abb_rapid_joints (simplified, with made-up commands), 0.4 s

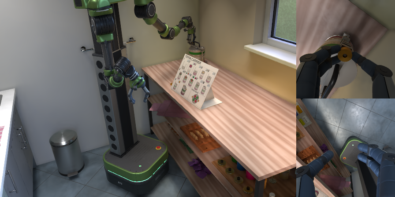R joints 31 -3 134 37 -108 135, 396 -336 1011, -1 -1 -100, -83 -56 1, 48, tips 0 -33 146, 12 32 146, -12 32 147. L joints 91 44 58 7 -62 169, 86 921 972, 1 -1 -100, 16 99 -1, 18, tips 0 18 145, 12 -18 147, -12 -15 146. Torso joints 669. Base. Camera 1337 -1455 1762, -55 70 -45, 81 57 -9
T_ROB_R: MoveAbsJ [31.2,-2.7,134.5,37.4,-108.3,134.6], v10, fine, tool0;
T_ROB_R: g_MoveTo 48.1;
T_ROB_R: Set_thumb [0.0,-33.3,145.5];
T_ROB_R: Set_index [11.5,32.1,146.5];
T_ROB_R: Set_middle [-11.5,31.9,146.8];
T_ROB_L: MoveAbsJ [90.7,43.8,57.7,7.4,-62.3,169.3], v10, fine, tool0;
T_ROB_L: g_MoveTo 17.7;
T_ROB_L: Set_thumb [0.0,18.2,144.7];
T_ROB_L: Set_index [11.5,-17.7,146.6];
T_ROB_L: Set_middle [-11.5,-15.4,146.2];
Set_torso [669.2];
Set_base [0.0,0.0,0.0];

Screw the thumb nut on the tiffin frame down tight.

T_ROB_R: MoveAbsJ [31.3,-2.7,134.4,37.5,-108.3,134.5], v10, fine, tool0;
T_ROB_R: g_MoveTo 48.7;
T_ROB_R: Set_thumb [0.0,-33.5,145.6];
T_ROB_R: Set_index [11.5,32.3,146.5];
T_ROB_R: Set_middle [-11.5,32.0,146.8];
T_ROB_L: MoveAbsJ [93.0,46.1,53.7,24.0,-67.7,141.7], v200, fine, tool0;
T_ROB_L: g_MoveTo 2.6;
T_ROB_L: Set_thumb [0.0,-2.6,135.8];
T_ROB_L: Set_index [11.5,0.2,139.7];
T_ROB_L: Set_middle [-11.5,-0.5,140.3];
